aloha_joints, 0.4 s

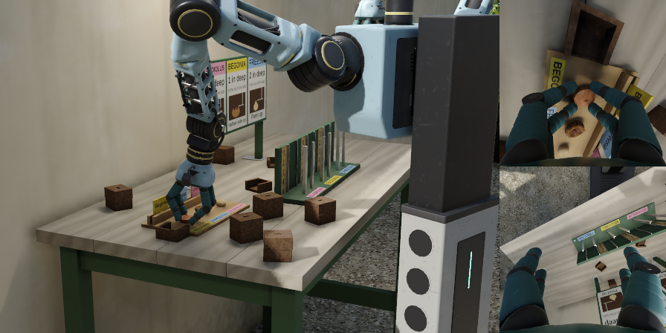R joints -1 130 24 112 -45 92 122, 370 -295 370, 0 0 -100, 0 100 0, 112, tips 19 -66 131, 19 66 131, -19 66 131, -19 -66 131. L joints -24 121 -20 135 -123 37 105, 329 371 28, 20 9 -97, 78 59 22, 16, tips 19 17 130, 19 -16 129, -19 -16 129, -19 16 129. Torso joints 709. Base. Camera -871 1238 498, 73 -64 -24, -66 -75 0
[-0.411, 2.104, -0.352, 2.354, -2.153, 0.640, 1.839, 0.15, 0.019, 0.017, 0.130, 0.019, -0.016, 0.129, -0.019, -0.016, 0.129, -0.019, 0.016, 0.129, -0.022, 2.269, 0.417, 1.952, -0.787, 1.601, 2.128, 1.00, 0.019, -0.066, 0.131, 0.019, 0.066, 0.131, -0.019, 0.066, 0.131, -0.019, -0.066, 0.131, 0.709, 0.000, 0.000, 0.000]

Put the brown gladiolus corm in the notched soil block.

[-0.550, 2.271, -0.264, 2.231, -1.630, 0.545, 1.256, 0.18, 0.018, 0.021, 0.132, 0.019, -0.020, 0.132, -0.019, -0.020, 0.132, -0.019, 0.021, 0.132, -0.029, 2.277, 0.423, 1.946, -0.784, 1.600, 2.127, 1.00, 0.019, -0.066, 0.131, 0.019, 0.066, 0.131, -0.019, 0.066, 0.131, -0.019, -0.066, 0.131, 0.708, 0.000, 0.000, 0.000]
